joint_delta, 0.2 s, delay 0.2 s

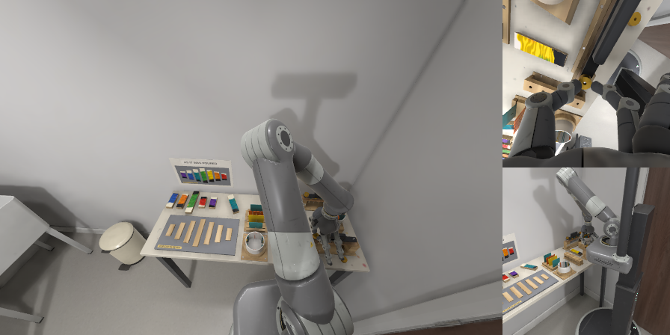R joints -20 45 -64 135 53 51 61, 358 -217 146, 0 0 -100, -98 -20 0, 16, tips 0 -20 175, 30 125 157, 0 19 178, -30 124 157. Torso joints 867. Base. Camera 23 148 923, 73 -10 -67, -13 -99 0

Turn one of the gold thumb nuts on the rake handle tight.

R438613421501547625952501t500500501i500500500m500500500r500500500 B500500500
